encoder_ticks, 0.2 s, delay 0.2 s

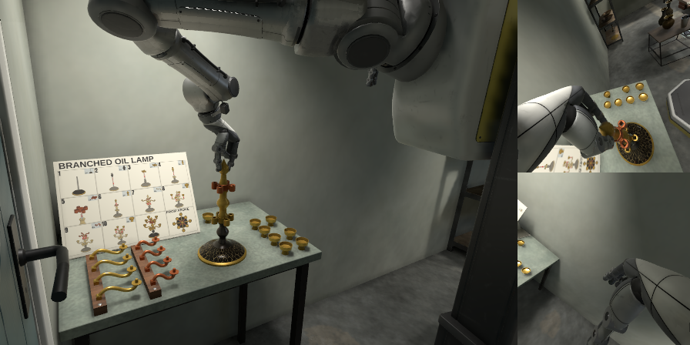R joints 76 71 -50 111 -104 80 -140, 585 -206 547, 0 -6 -100, 96 28 -2, 104, tips 9 -10 133, 25 112 135, 7 113 135, -11 113 131. L joints 51 90 -73 123 88 -39 -10, 500 379 287, -14 11 -98, -59 79 18, 14, tips 15 -29 134, 16 -68 135, 7 -49 67, -11 -47 60. Torso joints 874. Base. Camera -397 569 543, 91 -30 -28, -30 -95 5
2915,2858,1480,3306,870,2957,452,104,9,-10,133,25,112,135,7,113,135,-11,113,131,2627,3071,1213,3449,3053,1600,1937,14,15,-29,134,16,-68,135,7,-49,67,-11,-47,60,874,0,0,2048

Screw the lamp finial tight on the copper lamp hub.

2913,2858,1480,3308,868,2956,453,104,9,-10,133,25,112,135,7,113,135,-11,113,131,2674,2992,1250,3333,3313,1367,1341,0,19,-63,120,23,-34,119,7,-48,68,-11,-46,60,876,0,0,2048
